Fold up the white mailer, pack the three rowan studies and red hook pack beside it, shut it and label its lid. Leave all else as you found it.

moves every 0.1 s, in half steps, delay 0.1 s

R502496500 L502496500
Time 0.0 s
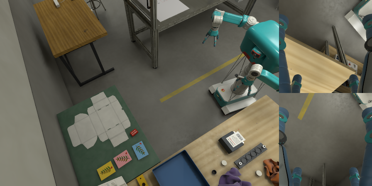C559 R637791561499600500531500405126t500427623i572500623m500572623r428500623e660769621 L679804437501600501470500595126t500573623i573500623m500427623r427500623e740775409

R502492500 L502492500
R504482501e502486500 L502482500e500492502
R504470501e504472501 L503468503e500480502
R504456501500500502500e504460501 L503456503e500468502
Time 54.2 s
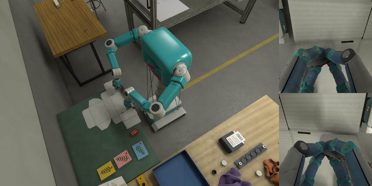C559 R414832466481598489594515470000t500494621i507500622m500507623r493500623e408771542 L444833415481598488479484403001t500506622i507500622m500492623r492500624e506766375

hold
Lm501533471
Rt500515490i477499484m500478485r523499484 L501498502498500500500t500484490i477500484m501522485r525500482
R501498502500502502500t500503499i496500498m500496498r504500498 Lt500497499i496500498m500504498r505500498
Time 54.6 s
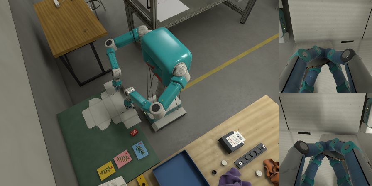C559 R414832466481598489594515470000t500494621i507500622m500507623r493500623e408771542 L444833415481597489479485403001t500506622i507500622m500492623r492500624e506766375

R501498504500504502500t500499500i501500500m500501500r499500500 L502498500498498501500t500501500i501500500m500499500r499500500
R501496504500504502500t500498500i503500500m500502500r498500500 Lt500502500i503500500m500498500r498500500
R503496503500504502500t500497499i504500499m500503499r497500499 L502496500t500503499i503500499m500497499r497500499
R501496502500504502500t500494499i506500499m500507499r493500499 L500496502500498502500t500506499i506500499m500494499r493500499
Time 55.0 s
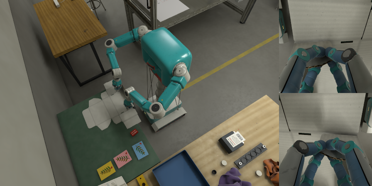C559 R414832467480597489593515467005t500491622i510500623m500510623r490500624e408771542 L444834415480597487480484403006t500509623i509500623m500490624r490500624e506766375

R503490505500504502500t500483500i517500500m500517499r483500499 L501486502t500516499i516500500m500485499r484500498
R507476506t500475500i523500501m500526499r476500499 L509460506t500526499i525500500m500476499r476500498
R509466504t500472501i528500501m500528500r473500500 L514438510500496502500t500527500i529500501m500473500r473500499
R509462504500500502500t500476501i525500501m500525501r475500501 L516434512500490502500t500527501i529500501m500472501r472500501
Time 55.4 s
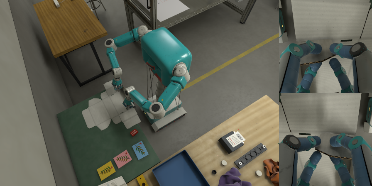C559 R415829467479597489592516465041t500472622i526500623m500527622r474500622e408769543 L445828416480597487482483403040t500527622i525500622m500474622r474500622e506762374

R509460506t500486501 L507446512501478502500t500525501i528500501m500473501r473500501
R509460504m500508500r491500500 L492470515506456501500i519500500m500481500
R505464503499502498500t500498500m500503500 L482490516508440502500
R489470502496510493500 L478498515510434502500
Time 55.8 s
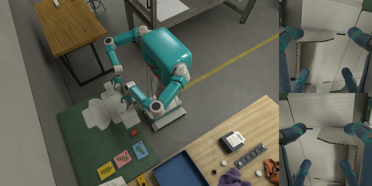C559 R417821468478597489592517465078t500454623i546500623m500546623r454500623e407765543 L445819419482597485506486401096t500555623i554500624m500446624r446500624e503760376

R474480498493516486500 L480500514510432502500
R458492494492522482500 L480498514510432502500e475512525
R450498492491524479500 L478498513510432502500e475508525
R447500491489526477500 L478498513510432502500e477512525
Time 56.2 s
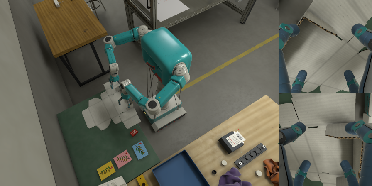C559 R410818467487598486588504452080t500454623i546500623m500547623r453500623e406766547 L440820422489598484554493416100t500557623i556500623m500444623r443500623e497763382

R448502493489526477500 L478500513510432500500e479516526
R449500492491526477500 L480500514510432502500e482510522
R449500492491526477500 L480500514510434502500
R449502492489526477500 L478498513510434502500
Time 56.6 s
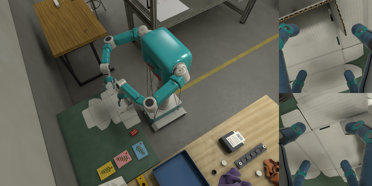C559 R399819465502598480576485436080t500454623i546500623m500547623r453500623e407768547 L435820425495599487589498454100t500557623i557500623m500444623r443500623e493766387

R449502492489526479500 L478500513510434502500
R449500492489526479500 L480498514510432502500
R452504492489524477500 L481500512510432502500
R457510498485522476500 L481502512510432502500
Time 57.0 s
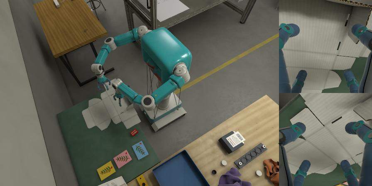C559 R387820463514594470558468425080t500454623i546500623m500547623r453500623e408771545 L430820427499600494600501503100t500557623i557500623m500444623r443500623e490769392

R465516500481518477500 L483510512508436502500
R472524504476512480500 L486530513506448501500
R482530506472506481500 L493550511506464501500
R489534510470504480500 L502564507504482501500
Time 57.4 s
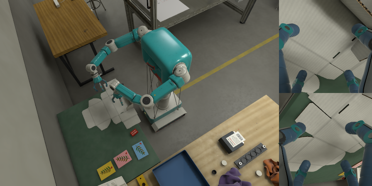C559 R380824462526585454542447426080t500454623i546500623m500547623r453500623e410778546 L426826430501600499589500545100t500557623i557500623m500444623r443500623e489774396

R495536511471502483500 L507568506e506532508
R498532510474500488500 L507566504
R499528506478500488500 L506558501
R499524504483500492500 L503544503
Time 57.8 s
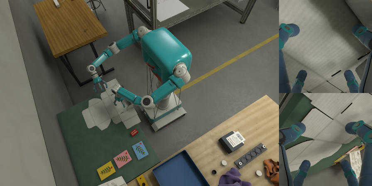C559 R379832464535570438534429439080t500454623i546500623m500547623r453500623e413786546 L427841431501600500587499549100t500557623i557500623m500444623r443500623e490781398

R501520502489500495500 L501528502
R501508502495500497500 L502512500
hold
Lr501500500
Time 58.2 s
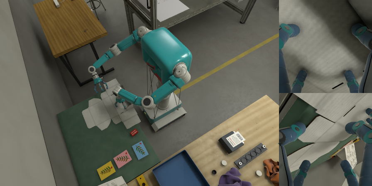C559 R379835464538564433531423444080t500454623i546500623m500547623r453500623e414788545 L427845431500600500587500549100t500557623i556500623m500443623r442500623e491783399

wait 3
Li501500501r502500501
hold
hold
R497498497 L502506500494500507500i502500501
R495498495 L500504502491500512500
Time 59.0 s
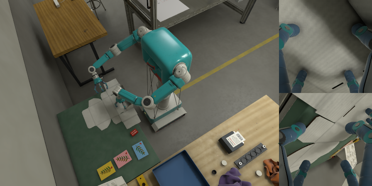C559 R378835464538564433531423444080t500454623i546500623m500547623r453500623e414788544 L427845431499600500587501549101t500557623i556500623m500443623r443500623e491783398

R498496493 L500506502490500514500
R498498493 L499506504490500516500t500498500
R503498488 Li501500500
R511498480 L498508501497498505500r501500500
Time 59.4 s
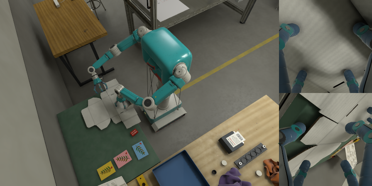C559 R378835462538564433531423444080t500454623i546500623m500547623r453500623e414787541 L427844431489599494587512548103t500559623i556500624m500443623r443500624e492783396

R513500479 Lt500496501i502500499
R512498478 L498510500498498501500
R508486483 L498512500501498496500t500495501r501500500
R504476491e494490509 L498514500505500489500t500494501
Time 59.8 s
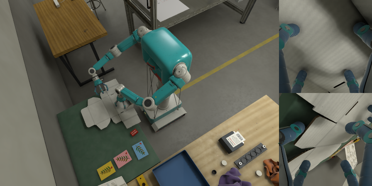C559 R381835458538564433531423444081t500452623i546500623m500547623r453500623e415787540 L427844431490599495587511548103t500559623i557500623m500443623r443500623e492783397

R504472491503500503500 L496516499507500487500r501500500
R508472483507500504500 L498516500507498487500t500493501
R515466473509500504500t500502500
R519464465511500507500 Lt500494501
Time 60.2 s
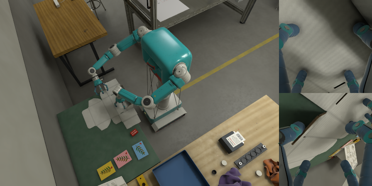C559 R382829455536567436532426441081t500452623i546500623m500547623r453500623e413784540 L426845431500600501587500549099t500556623i556500623m500443623r442500623e490783399

R523466458511500507500 L502512499498500500500
R526476453513500507500
R528488451514500510500t500503500 Lt500497501r502500501
R528498451516500510500 Li502500501r503500501
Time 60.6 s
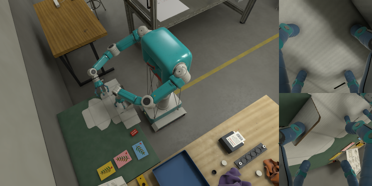C559 R387824446532575442536434435081t500452623i546500623m500547623r453500623e413779534 L426845431500600501587500549099t500555623i556500623m500443623r442500623e490783399

R526508453518500511500 Lt500498501m500500501
R526518453520500511500
R525528457520500511500
R521534464518500511500 Lt500499500i503500500
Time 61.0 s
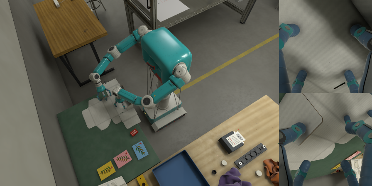C559 R393827436526584453541446426079t500454623i546500623m500547623r453500623e417776520 L426845431500600501587500549099t500555624i556500623m500443623r443500623e490783399

R517532473515500508500t500501500
R512530478511500507500
R508530483509500506500
R507528489505500503500t500499500 Lt500500499r504500500
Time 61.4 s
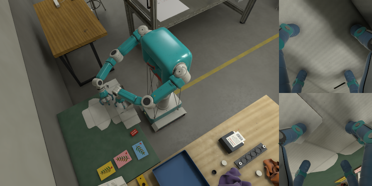C559 R396835430521590462544457421079t500455623i546500623m500547623r453500623e425775509 L426845431500600501587500549099t500555624i556500623m500444623r443500623e490783399

R503516495 Lm500499500
R500504498502500500500
Lt500501500
Lr504500501
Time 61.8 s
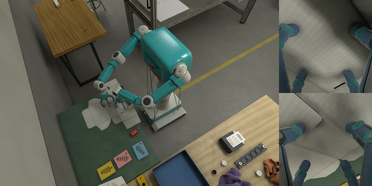C559 R397837429520591465545460420079t500454623i546500623m500547623r453500623e428774505 L426845431499600500587500549099t500555623i557500623m500443623r443500623e490783399

R498496501498500500500t500495500i504500500m500504500r496500500 L502510500t500496501i497500501m500503500r507500501
R491472512493500496500t500487500i510500500m500510500r490500500 L502502500i495500500m500510499
R483448527487500493500t500485499e441498572 L502494500t500496500r506500500
R477442542487500493500t500487499 L502484500m500505500r506500500
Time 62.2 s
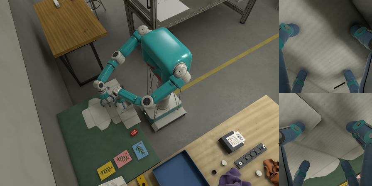C559 R395834431521590462544456422091t500447623i552500624m500552623r448500623e421774514 L426845431500600500587500549093t500554623i556500623m500448623r446500623e490783399

R478448548489500493500t500496500 L502474500500500500500i494500500m500503500r505500500
R476454550497500497500t500502501 L502462500t500499500i494500500r505500500
R474460549504502501500t500504501 L500452500t500502500i498500500m500502500r502500500
R494466534514518501500 L499432498t500489500i482500499m500520498r519500498e493462488
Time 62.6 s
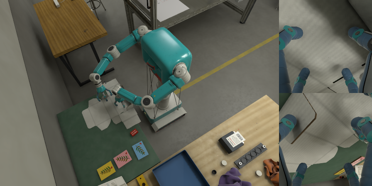C559 R390823441524587457542451424102t500441623i556500623m500556623r444500623e413772528 L426839431500600500587500549086t500551623i549500623m500452623r452500623e490779398

R517472516520536501500t500502500 L497416495500502500500t500497500i498500500m500501500r501500500
R534482504521552499500 L497420481501516504500t500493500i490500500m500508500r509500500
R541492500522562495500 L494438464502532511500t500501500i506500501m500491501r493500501
R544496498522564493500 L493466451503544515500i505500500
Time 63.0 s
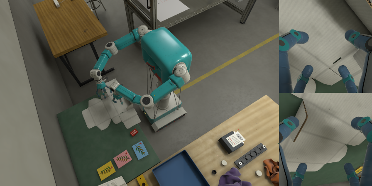C559 R393819445512593465516463409100t500443623i556500623m500556623r444500623e411769532 L425823428498600501591502542073t500546623i541500623m500460623r459500623e490771392

R546498497522566495500e501484488 L493488443504554517500r494500500
R546498499520566495500e503484480 L494500439504558517500
R544496498520566495500e508486477 L492500438502556517500
R542498498520566495500 L492500438504556517500
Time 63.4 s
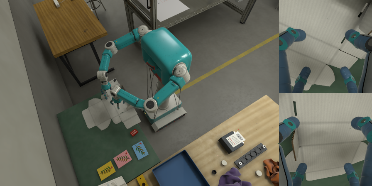C559 R403819444502597476469478407099t500443623i556500623m500556623r444500623e411766528 L423821416486599507599514503080t500546623i547500623m500454623r454500623e498770383

R544500498520566495500 L492502438504558517500
R543500500522566493500 L492502438503558519500
R541502500520564495500 L492500438503558519500
R537522501516552496500 L492500438502556517500
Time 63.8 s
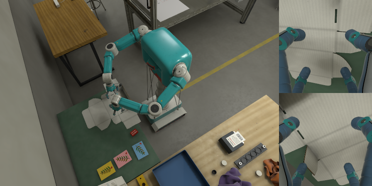C559 R411820444499600492427494432099t500443623i556500623m500556623r444500623e415765520 L421821402477596518588528463080t500546623i547500623m500453623r454500623e504772378

R531546501513540497500 L492504440503556519500
R520564503507522498500 L497516446512550528500
R511570505 L502532451523540532500
R507568504500500500500e511532498 L509548465534524537500
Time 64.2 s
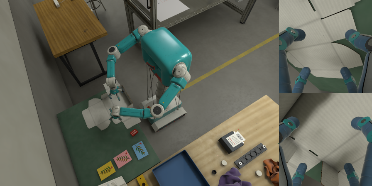C559 R417831445500600500413500451099t500443623i556500623m500556623r444500623e418772517 L419824390470589534562546436080t500546623i547500623m500453623r454500623e508777377

R505558503 L511556482540508539500
R505546503 L511552490534502531500
R503534503 L507542496524500520500
R501518502 L502520500512500511500
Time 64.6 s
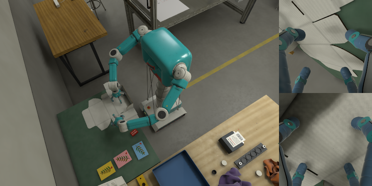C559 R418844445500600500413500451099t500443623i556500623m500556623r444500623e421777516 L421835386453567557543574448080t500546623i547500623m500453623r454500623e513790379

L501506502
Ri501500500 L502500500
hold
Rm500501500
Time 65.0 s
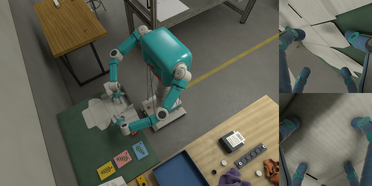C559 R418844445499600499413499451100t500443623i556500623m500556623r443500623e421778516 L421837386451564559540577450079t500546623i547500623m500453623r454500623e513791380

R502504500499500506500 L498498501t500502500
R504502501495500513500 L493498502
R506502499492502517500i502500500 L491496502
R506502499492502517500 L491498504t500502500
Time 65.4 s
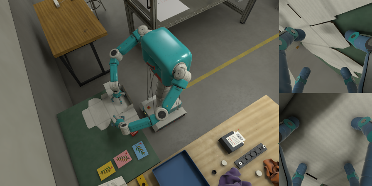C559 R418844445494600497413493451101t500443623i556500623m500557623r443500623e419777518 L420837386451564559541577450079t500546623i547500623m500453623r454500623e512790380

R504504499493500511500 L489498512
L487498519
L486498523t500502500
R502508499500502502500i502500500 L488496522
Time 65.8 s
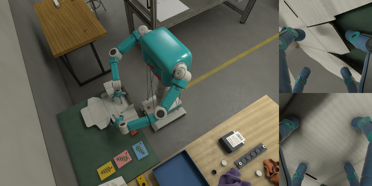C559 R418843445489599493414487451101t500443623i556500623m500557623r443500623e419777519 L417837389451564559541577450080t500547623i547500623m500453623r454500623e510790382

R500510498503502497500 L492488515
R500512498507502489500 L496478509500500500500
R499512498509502488500t500501501i502500501 L494470509497500497500t500499500
R500512498509502488500t500502501 L490470516493500494500
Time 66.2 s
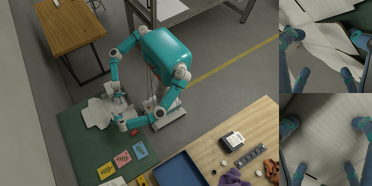C559 R418844445495600497413494451101t500443623i556500623m500557623r443500623e420778517 L416834392452565559541576450083t500549623i547500623m500453623r454500623e509789382

L486466525491500494500t500498500e489474493
R502510500502500499500t500501500i503500500 L482462533491500494500
R502510500502500500500 L478466540490500491500t500497500
Rt500499499m500499500 L473476545488500491500
